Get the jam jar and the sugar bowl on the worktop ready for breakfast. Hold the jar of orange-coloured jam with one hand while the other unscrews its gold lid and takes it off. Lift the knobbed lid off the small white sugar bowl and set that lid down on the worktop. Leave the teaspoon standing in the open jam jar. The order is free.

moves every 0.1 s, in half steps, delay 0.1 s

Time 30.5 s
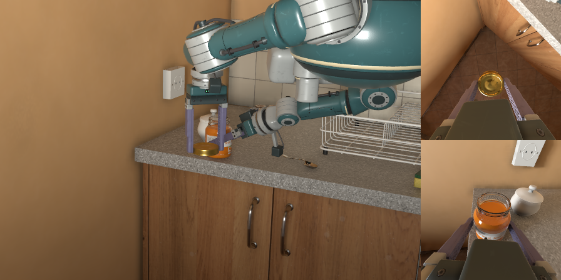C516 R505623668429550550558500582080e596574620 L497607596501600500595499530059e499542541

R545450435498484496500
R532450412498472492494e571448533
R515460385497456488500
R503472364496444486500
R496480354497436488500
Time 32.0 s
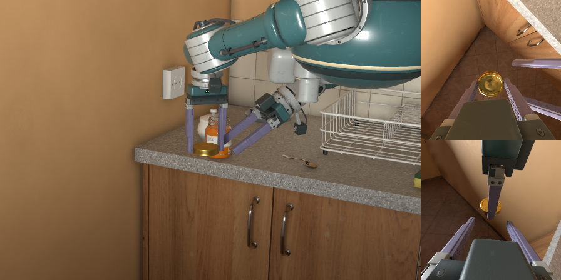C516 R509605600423559475470500595074e603555638 L497607596500600500595500530059e499542541

hold
hold
hold
R501500502
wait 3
R490502498
R480502494
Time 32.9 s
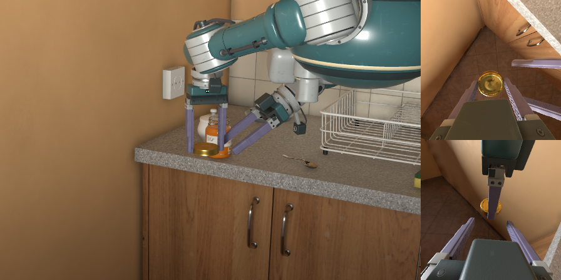C516 R509605600423559475470500595074e603555639 L497607596501600500595499531059e499542541

R462500489501500502500
R450500483
R448500482
R453500484
R469500490
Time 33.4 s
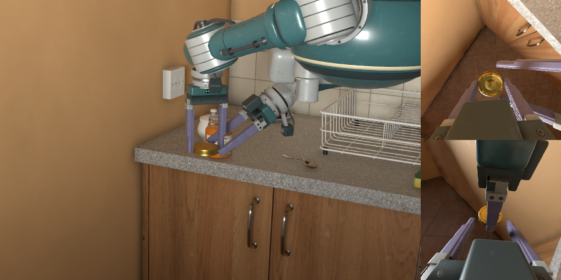C516 R500606597423558475470500595074e596561636 L497607596500600500595500530059e499542541

R482498495
R493500499
R497500499
hold
R502500499500500500475
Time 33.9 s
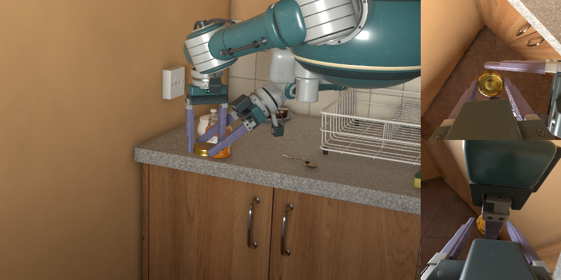C516 R496606596423558475470500595074e592563635 L497607596501600500595499530059e499542541

R500500500
hold
hold
hold
L502500499
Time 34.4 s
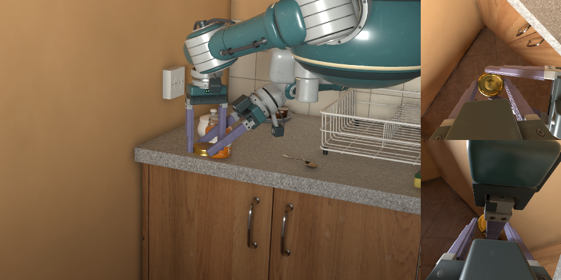C516 R496606595423558475469500595060e592564635 L497607596500600500595500530059e499542541

hold
hold
L502500499500500500515
hold
hold
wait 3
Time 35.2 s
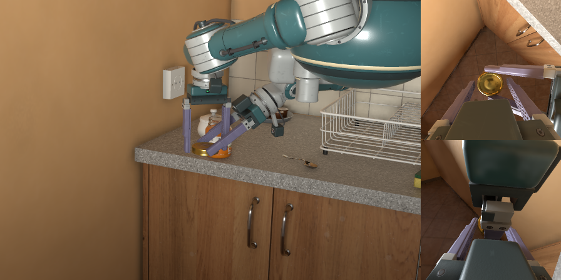C516 R496606596423559475470500595060e592564635 L497607596500600500595500531074e499542540

L500496500
L500488500
R505502502 L492478497
R514506507 L481468493
R529512524499508498500 L464466490
R544520548499518494500 L451468485
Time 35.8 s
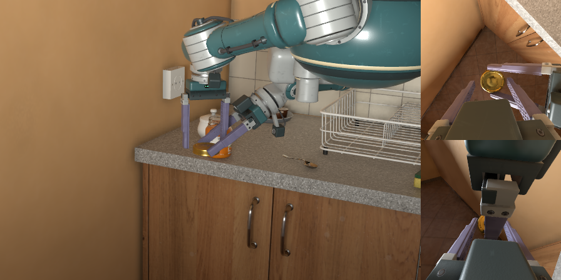C516 R497606596423559475470500595060e593563635 L496603595500600500595500531074e498540540

R555526576500530491500 L449478484
R559532598501540488500 L456484485
R559532613499548489500 L472492491
R560532620499554489500e553480491
R562532623500556491500e548486484 L496500500
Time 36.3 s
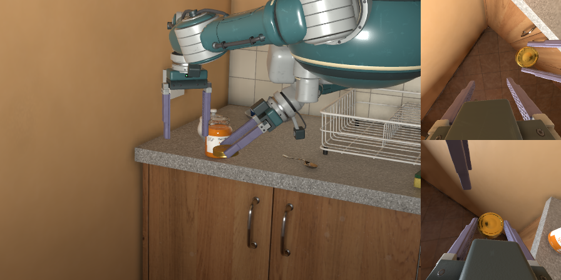C516 R509612614423564494494502600060e606558635 L486598592501600500595499531074e495537537

R562530623501556493500
R565530624503556496500
R565530624504556498500
R560534615504554500500
R555536604503550501500
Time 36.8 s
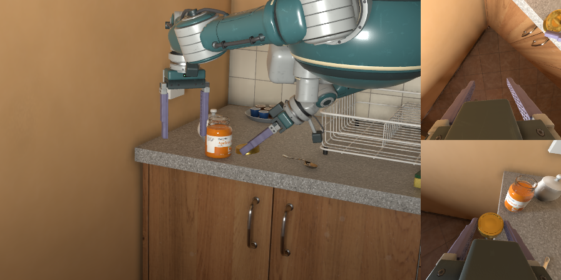C516 R524619643431567527537501593060e616557630 L485598592500600500595499530074e495537537

R543538577504538503500
R528540551503524501500
R514536525503512501500
R505524511
R502514504500502500514
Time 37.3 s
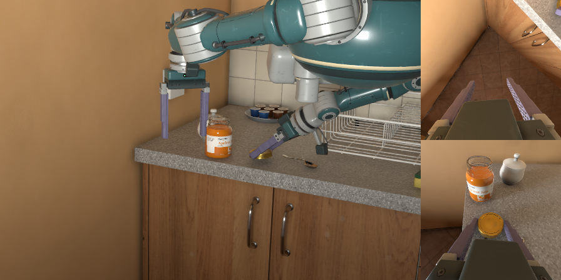C516 R532628660440565546560500580060e617563622 L485598592500600500595500531074e495537537

hold
hold
hold
hold
hold
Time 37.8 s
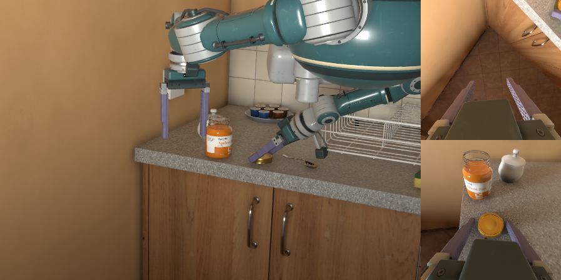C516 R533630660440565546561500579074e616564621 L485598592500600500595500531074e495537537

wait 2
R500488500
R499472503500502500500
R498446514496506497500e506464541
R493426528493512494468
R488410545489520492500
R482406557486524489500
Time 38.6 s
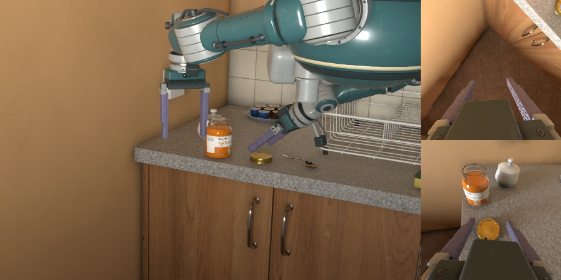C516 R532621662443567547564500577074e617559627 L486598592500600500595500531074e495537537

R471410566488526488500
R459422574490522487500
R444444579492518493500
R430460586494512496500
R419472586496508497500
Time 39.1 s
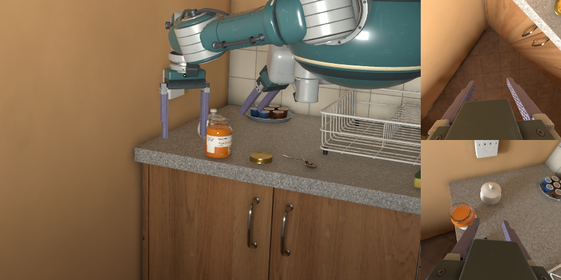C516 R525602678459576550577500564049e604551641 L485598592500600500595500531074e495537537

R416480581
R427494567500502500500
R441508554500502500500
R465518534
R481518520
